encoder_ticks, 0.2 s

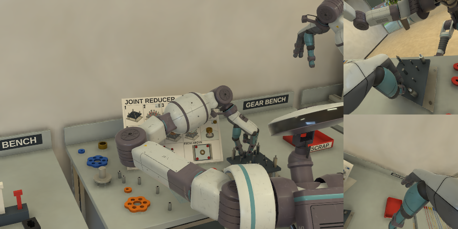R joints 149 41 -56 92 -102 113 -135, 720 -221 459, 0 0 -100, 100 0 0, 119, tips 21 -13 152, 30 130 154, 6 130 155. L joints 128 40 -77 104 126 -79 -56, 637 22 90, -2 -5 -100, 49 87 -6, 1, tips 22 -42 153, 24 -71 155, 9 -56 80. Torso joints 246. Base. Camera -961 575 959, 91 -14 -39, -14 -99 2
3742,2519,1411,3099,885,3335,509,119,21,-13,152,30,130,154,6,130,155,3499,2505,1170,3227,3477,1152,1416,1,22,-42,153,24,-71,155,9,-56,80,246,0,0,2048

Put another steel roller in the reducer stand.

3742,2519,1411,3099,885,3335,509,119,21,-13,152,30,130,154,6,130,155,3499,2506,1170,3229,3476,1154,1421,2,22,-41,153,24,-72,155,9,-56,81,246,0,0,2048
